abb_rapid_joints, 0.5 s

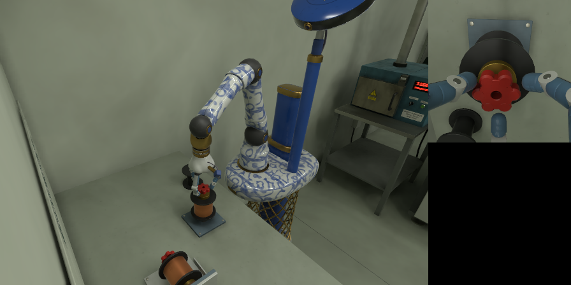R joints -13 13 4 105 -1 63 45, 454 114 171, -2 0 -100, 88 -48 -1, 53, tips 0 -35 145, 29 18 145, -30 16 146. Torso joints 523. Base. Camera 888 740 796, -53 -69 -49, -80 61 2
MoveAbsJ [-12.6,13.1,4.0,105.1,-0.9,62.7,45.4], vmax, fine, tool0;
g_MoveTo 52.8;
Set_thumb [0.0,-34.8,145.3];
Set_index [28.8,18.2,145.4];
Set_middle [-30.2,16.3,145.8];
Set_torso [522.8];
Set_base [0.0,0.0,0.0];

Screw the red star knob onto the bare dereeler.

MoveAbsJ [-12.3,17.1,4.2,99.9,-1.2,64.2,42.7], vmax, fine, tool0;
g_MoveTo 66.7;
Set_thumb [0.0,-41.4,146.4];
Set_index [35.8,21.1,146.4];
Set_middle [-36.0,20.7,146.8];
